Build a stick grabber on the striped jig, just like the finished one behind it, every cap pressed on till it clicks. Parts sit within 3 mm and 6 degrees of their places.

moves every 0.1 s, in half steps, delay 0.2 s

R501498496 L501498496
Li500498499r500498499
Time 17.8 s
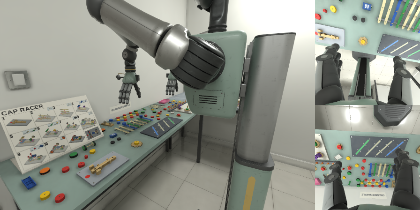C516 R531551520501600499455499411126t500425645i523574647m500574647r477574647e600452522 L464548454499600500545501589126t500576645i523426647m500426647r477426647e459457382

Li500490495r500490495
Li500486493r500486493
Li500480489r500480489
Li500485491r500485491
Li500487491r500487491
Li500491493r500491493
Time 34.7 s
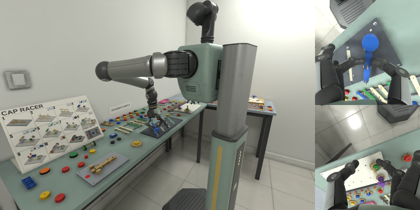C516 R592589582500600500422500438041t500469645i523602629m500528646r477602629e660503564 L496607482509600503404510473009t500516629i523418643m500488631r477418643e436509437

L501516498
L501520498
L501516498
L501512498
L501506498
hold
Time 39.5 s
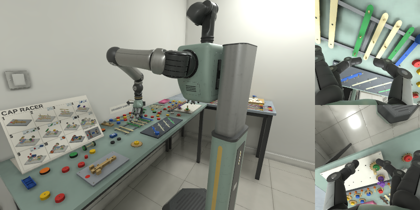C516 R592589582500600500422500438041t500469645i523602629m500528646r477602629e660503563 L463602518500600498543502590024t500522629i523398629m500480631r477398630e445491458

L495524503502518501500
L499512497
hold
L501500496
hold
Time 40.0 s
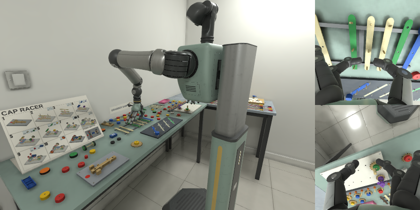C516 R592589582500600500422500438041t500469645i523602629m500528646r477602629e660503563 L461608519499600499558502582024t500522629i523398629m500480631r477398630e446493460

hold
L501506498
L501516496
L501526496
L499530497
L499524497
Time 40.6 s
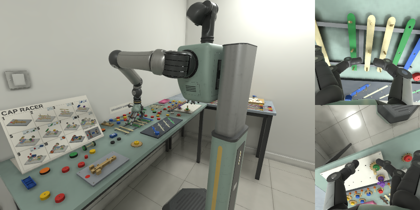C516 R592589582500600500422500438041t500469645i523602629m500528646r477602629e660503563 L461610519499600499558502582024t500522629i523398629m500480631r477398630e446496461

L499510496500500500500
L501502496
hold
hold
Lt500497500m500504500
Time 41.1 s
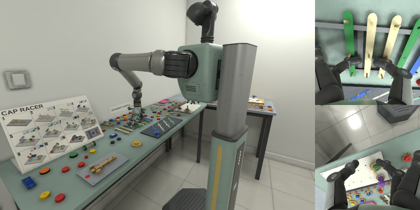C516 R592589582500600500422500438041t500469645i523602629m500528646r477602629e660503563 L461614519499600499558501582024t500522629i523398629m500480631r477398630e446498462

Lt500495501m500505500
Lm500505500
Lt500496500m500505500
Lt500497500m500505500
Lt500497500m500505500
Lt500501500m500501500
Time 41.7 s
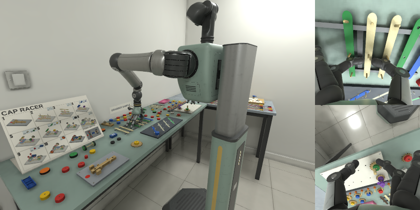C516 R592589582500600500422500438041t500469645i523602629m500528646r477602629e660503563 L461615519499600499558501582013t500517629i523398629m500486631r477398630e446498462

Lt500500499i500502501m500503498r500501501
Lt500498498i500506505m500505497r500506505
Li500506505
L501494498t500497499i500506505m500505498r500506505
L501480498i500506505r500506505
L506460494500504500500t500497499i500507505r500507505
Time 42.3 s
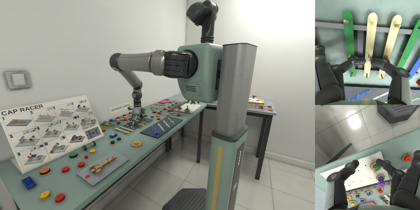C516 R592589582500600500422500438041t500469645i523602629m500528646r477602629e660503563 L461614519499600499558502582009t500516628i523404634m500489630r477403634e446498462

L521440488500512500500i500507504r500505503
L547436477499522502500i500506504
L583448463497534503500i500506504m500505498r500503502
L610468450494542505500i500506503r500506503e523464526
L622484444494546505500t500496498i500503502
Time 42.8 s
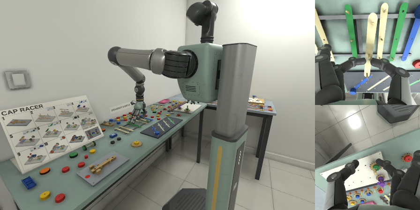C516 R592589582500600500422500438041t500469645i523602629m500528646r477602629e660503563 L472601514497600498570503571009t500516629i523413641m500489630r477410639e446488460

L620496443496546505500
L608502450496544505500i500501501r500503501
L584516459497538503500t500497499i500501500r500502501
L562534469497532501500
L536544480499520502500
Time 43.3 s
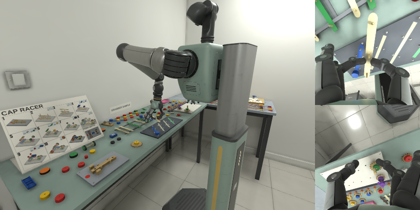C516 R592589582500600500422500438041t500469645i523602629m500528646r477602629e660503564 L501601501491600497593510537008t500516629i523417643m500490630r477418643e457486473

L518546489500510500500i500501500
L506536494
L501522496500502500500
L499508497
L501502498
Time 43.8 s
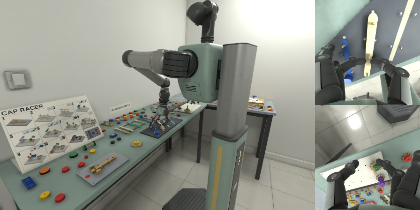C516 R592589582500600500422500438041t500469645i523602629m500528646r477602629e660503564 L506611498490599497596511526008t500516629i523418643m500490630r477418643e460494478

hold
hold
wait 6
L499500496500498500500
L497504495
L497506495
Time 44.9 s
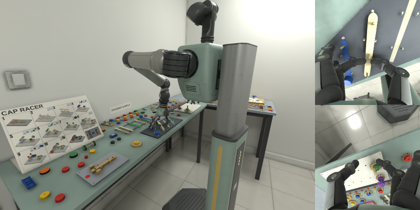C516 R592589582500600500422500438041t500469645i523602629m500528646r477602629e660503564 L506612498490599497596511527008t500516629i523418643m500490630r477418643e460494478

L499506496
L501504498
L501502498
hold
hold
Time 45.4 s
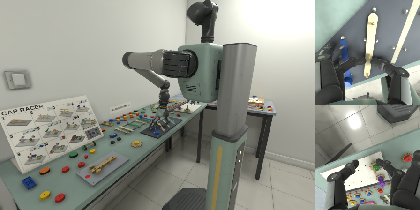C516 R592589582500600500422500438041t500469645i523602629m500528646r477602629e660503564 L506613498490599497596511527008t500516629i523418643m500490630r477418643e460495478

Lm500503499
Lt500499500m500501500
Lt500501500m500499500
hold
Lt500502500m500499500
Lt500502500m500498500
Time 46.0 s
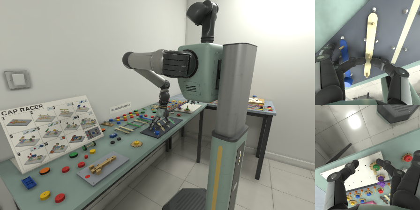C516 R592589582500600500422500438041t500469645i523602629m500528646r477602629e660503564 L506613498490599497596511527009t500516629i523418643m500489631r477418643e460495478

Lt500504500m500496500
Lt500506500i500493496m500492500r500493496
Lt500504500i500488493r500487492
Li500487492r500484490
Li500489493r500487491
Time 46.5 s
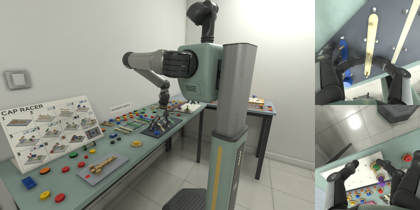C516 R592589582500600500422500438041t500469645i523602629m500528646r477602629e660503564 L506613498490599497596511527019t500521629i523415641m500483631r477415641e460495478

Li500491493r500492494
L501498498i500494495r500496496
L501488498i500496496e502486501
L498474499500498500500
L493456502501494498500r500498499
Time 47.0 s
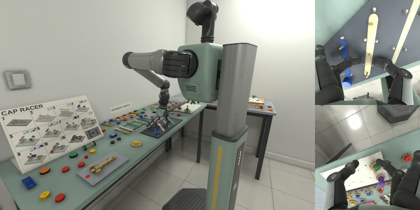C516 R592589582500600500422500438041t500469645i523602629m500528646r477602629e660503564 L506613498490599497596511527024t500522629i523400631m500480631r477399631e460494478

L482446511501488498500
L456450528501476498500
L431462548501466496500
L409478564504462495500
L400490572504460495500
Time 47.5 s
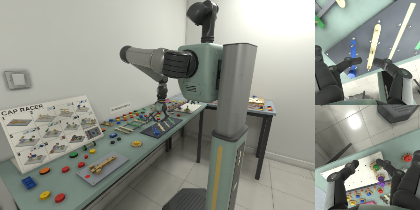C516 R592589582500600500422500438041t500469645i523602629m500528646r477602629e660503564 L499601503491600496591509540024t500522629i523398629m500480631r477397629e455486471

L401496570504458495500
L409502564506458495500e490512491
L426514550505462497500
L442524539503468499500
L464532522502478501500
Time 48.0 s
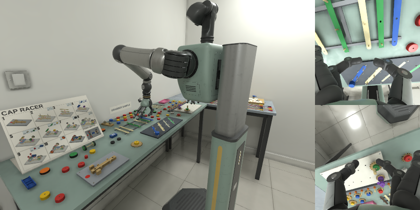C516 R592589582500600500422500438041t500469645i523602629m500528646r477602629e660503563 L474600522498600498570503572024t500522629i523398629m500480631r477397629e450488466

L479534512502486501500
L490524505502492501500
L496510499
L501504496
hold
